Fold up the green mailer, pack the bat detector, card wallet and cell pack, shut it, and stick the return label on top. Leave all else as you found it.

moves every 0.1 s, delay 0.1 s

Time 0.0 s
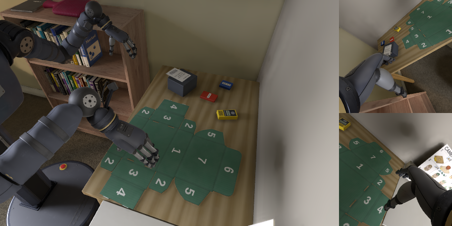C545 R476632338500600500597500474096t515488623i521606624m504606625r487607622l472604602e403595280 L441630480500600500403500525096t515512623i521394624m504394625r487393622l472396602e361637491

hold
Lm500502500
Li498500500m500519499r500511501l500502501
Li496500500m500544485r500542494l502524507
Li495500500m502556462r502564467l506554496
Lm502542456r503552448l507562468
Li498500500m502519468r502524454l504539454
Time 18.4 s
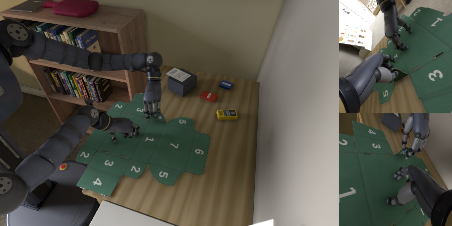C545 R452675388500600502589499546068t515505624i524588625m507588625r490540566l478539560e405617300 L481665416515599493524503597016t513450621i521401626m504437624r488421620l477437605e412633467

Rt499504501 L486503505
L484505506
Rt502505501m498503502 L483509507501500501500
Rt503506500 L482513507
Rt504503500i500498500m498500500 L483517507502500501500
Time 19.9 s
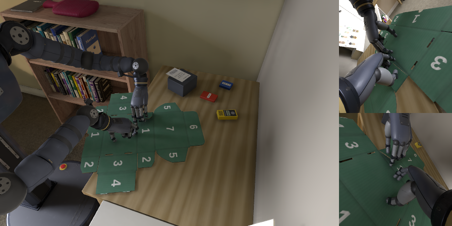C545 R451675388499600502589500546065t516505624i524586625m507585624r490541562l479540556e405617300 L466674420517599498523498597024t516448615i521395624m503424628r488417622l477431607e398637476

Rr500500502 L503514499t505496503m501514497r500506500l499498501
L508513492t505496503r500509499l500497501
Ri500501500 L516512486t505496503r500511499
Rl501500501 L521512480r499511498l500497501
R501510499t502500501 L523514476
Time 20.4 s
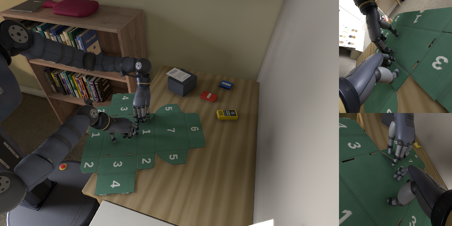C545 R451675388500600501589500546066t513506624i524587625m506586624r490540564l478539558e405617300 L469673419515599499525497597023t519446618i521395624m504421629r488417622l476427609e402637473

L521515477
L518513480t495501500r501495501l499497500
L514510486t491505500r502490501l500496500
R499510501 L509510490t488509501r501492501
Rr500500501 L506505494t489509501r500499500
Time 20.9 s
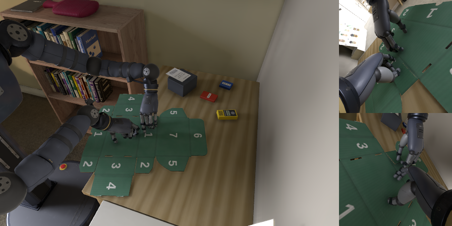C545 R452675387500600501589500546065t512507624i524587625m506586624r490540565l479539559e405616300 L478674408515599497525499597018t524447619i521395624m504434626r488419622l475423610e410637464

L503496500497499500500t491508501m500503499l499498500
L502488505t494503500m500503499
L501485509498500500500t498495498m500502499
L502489508t503494500m500503499
L502496505t506496501m500505498l500499501
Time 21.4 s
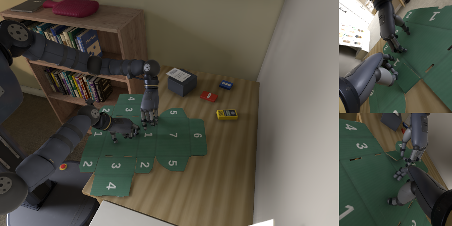C545 R452675388499600501589500546066t512505624i524587625m506585624r490540565l479539559e405616300 L478669409515599494524502597020t513452618i521395624m504437625r487419622l474420610e411637465

Lt506499502m500505498
Lm500506497l500498500
R501501501500500500500 L501501501m500506497l500496500
Lt501499500m500507497l499495499
Lt500497498
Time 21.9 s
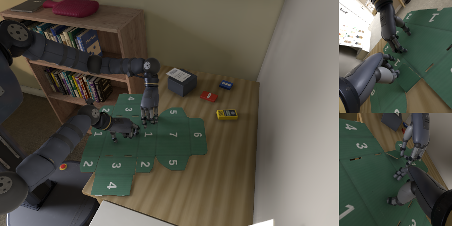C545 R452675388499600500589501546066t514506625i524587625m506586625r490540565l479539559e405616300 L478668410515599494524502597018t519450620i521395624m503440623r487419622l474418610e411636465

Lt500494497m501506497l499495499
R499501499 Lt499494497l500498500
Lt499494496m501507496l500498500
R498505498500501501500i500501500m500501500l500500501 L502497504t498494496l500498499
R496510498 L503491511499500500500
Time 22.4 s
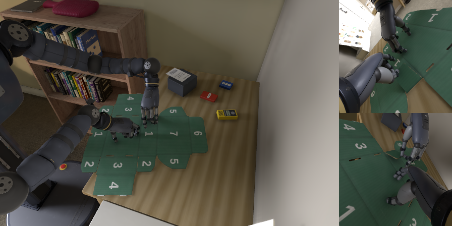C545 R452675388500600501589500546066t515506625i524587625m507587625r490540565l479539559e405616300 L479668410515599494524502597014t519447618i521395624m503442623r487419622l473412609e411636465

R496511498500501501500 L504491512t498496497
Rt501498500 L503497508m501508496l499497499
R498512499500500501500m499498501 Lt497499499
Rt501496499
L502503501t497505503i500502501m500501499
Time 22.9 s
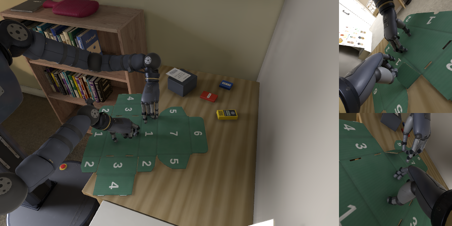C545 R452675388499600501589500546066t514508625i524588625m506590624r490540566l479539560e404617300 L479664414515599493525503597011t517444616i521395624m504442623r487419622l473412609e411634467

Rt502495500m500498502 Lt494523508i500500501m500494499
Lt496521507m501494499
Rm500497502 Lt497520505i500496499m501494499
Rt503495500 Lt498516501m501494499
Lt497516500m500493500
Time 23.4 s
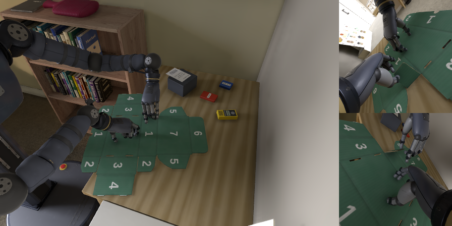C545 R452675388500600502589499546067t514506624i524588625m506588625r490540566l479539560e404617300 L479665414515599493524503597036t512467623i521394624m504436621r487419622l473411609e411634467

Li500498499m499492501
Rm501498501 Lm499493501
hold
hold
Li500501500
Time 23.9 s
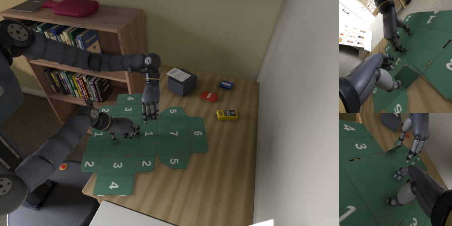C545 R452675388500600502589499546068t515505624i524588625m506588625r490540566l479539560e404617299 L479665414515599493524503597057t509481623i521391623m504426622r487419622l473411609e411634467

hold
Li500502501
Li500503501
Rt502497501 L501500499i500502501
Li500499500
Rt502498501 Li500499500
R497512498 Li500498499
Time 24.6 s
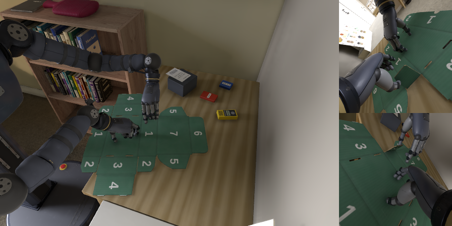C545 R452675388500600502589499546068t515505625i524588625m507588625r490540566l479539560e404617299 L479665414515599493524503597056t509481623i521394624m504425622r487419622l473411609e411634467

R497511498m500498502 L499501501500497500500
R497510498 L496501503500493500500i500498499
R497509498t501497499 L494501505500490500500i500500501
R497508498 L494501505500489500500i500502501
R498507498m499498501 L494502504500490500500i500500501
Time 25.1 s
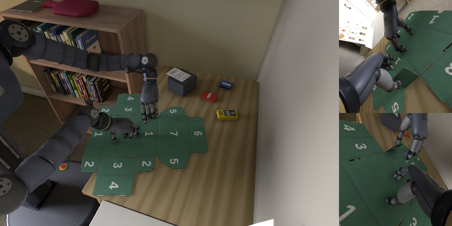C545 R452675388500600502589499546068t516505625i524588625m507588626r490540566l479539560e404617299 L478665415515599495517503598057t509481623i521392623m504425622r487419622l473411609e408635470

R498506499t499501500 L494502504500490500500
R498505499t499502500 L493501505500490500500i500497499
Rt499503500m500497500 L492500507500490500500t500498500i500499500m500501502
R499505498 L491500511500493500500t500497501i500501501m500502502
L490499515500496500500i500501500
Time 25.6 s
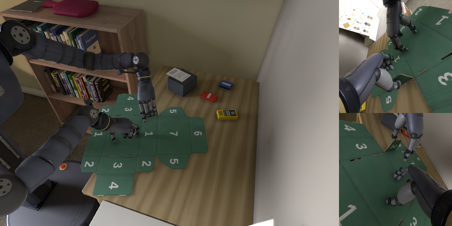C545 R452675388500600502589499546069t516504624i524588625m506589626r490540566l479539560e404617299 L474665418516599498496503600057t509481623i521391623m504425622r487419622l473411609e400637476

Rm500496500 L492499513t500498501i500499500m500501502
hold
Lt500499500i500500501
Li500500501
Lt499507500m500503500
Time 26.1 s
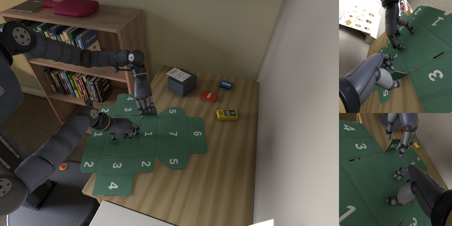C545 R452675388500600502589499546067t515506624i524588625m506588625r490540566l479539560e404617299 L470665423516599499492503600054t509478624i521391623m504427625r487419622l473411609e395636480

Lt501492500m500506501
Lt502483499i500501501m500511496
Lt503481498i500503501m500511496
Lt503481497i500502501m501511495
Lt503483496i500499500m501510496
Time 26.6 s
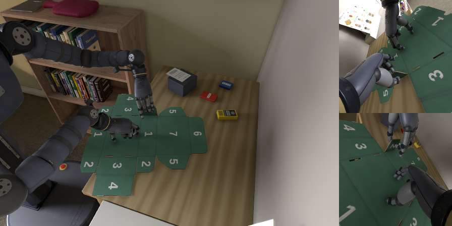C545 R452675388500600502589499546067t515506624i524588625m506588625r490540566l479539560e404617299 L470665423516599499492503600035t511465624i521393624m504437623r487419622l473411609e395636480

Lt503487497i500499500m501509496
Rm499498501 Lt504485495i500498500m500510495
Lt505482493m500510494
Lt506480492
Lt507480491
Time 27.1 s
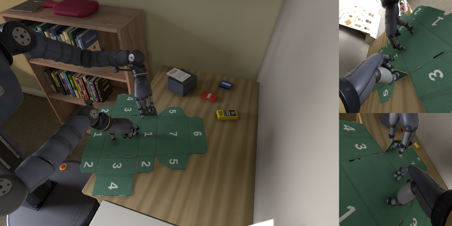C545 R452675388500600502589499546067t515506624i524588625m506587625r490540566l479539560e404617299 L470665423516599499493503600023t513455622i521393624m504442621r487419622l473410609e395636480

Rm500499501 Lt508480491
Lt508482492
Rm501499501
L502501498500502501500
R500504497m501500501 L505501496500505501500
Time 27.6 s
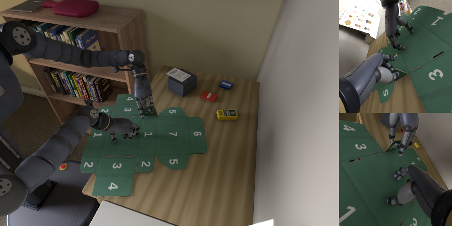C545 R452675388500600502589499546067t515506624i524588625m506587625r490540566l479539560e404617299 L470665423516599499493502600022t514453622i521393624m504440621r487419622l473410609e395636480

R501504496 L511501492499508500500
R501504495 L516501490499511500500
R501504495 L518501488500513500500
R501504495 L518500487500514500500
R500504495 L516500488500512500500
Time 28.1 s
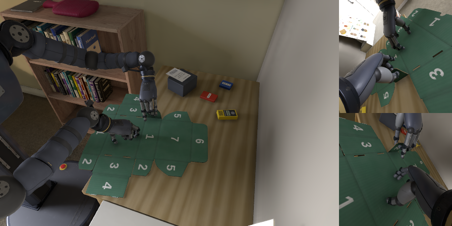C545 R453675385500600502589499545068t515506624i524588625m506589625r490540566l479539560e404617298 L477665418515599495513503599021t515453622i521393624m504440621r487419622l473410609e405635473

R499504496 L513500490500510500500
R499504498 L509500493500507500500
R499504499 L505500495500504500500
Rm501498501 L503500497
hold
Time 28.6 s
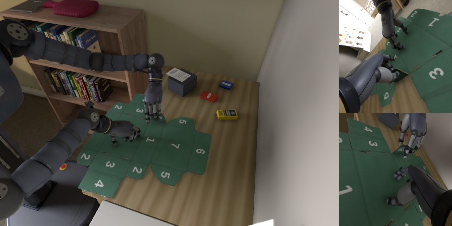C545 R453675384500600502589499545068t515506624i524588625m506589625r490540566l479539560e404617296 L482665414514599494527502596021t515453622i521393624m504440621r487419622l473410609e414633466

L501500499499500500500
hold
hold
R498501500m501497500
R498499501
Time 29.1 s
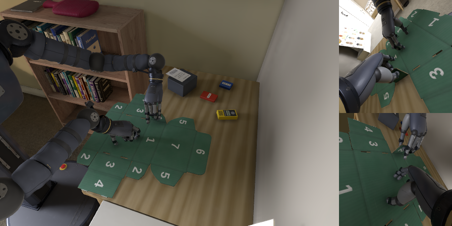C545 R453675384500600501589499545068t515506624i524588625m506589626r490540566l479539560e404617296 L482665414514599493528503596021t515453622i521393624m504440621r487419622l473410609e414633465

R498499508499498503500
R499499514499497503500
R499505511m500501500
R499511504e500503505
R499516500m500503501e499504502
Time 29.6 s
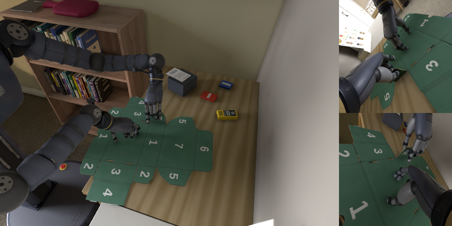C545 R452675388497600500588503548066t515506624i524588625m507585625r490540566l479539560e405616300 L482665414514599493528503596020t516451622i521393624m504440621r487419622l473410609e414633465

R498520499m501505501
R498520498i500501501m501506502 L501501500500500500500
R498520498m501507503 L501501501500499500500
Rm501508503 L499501504500496500500
R498521498498499503500m501510503 L495500507501493500500
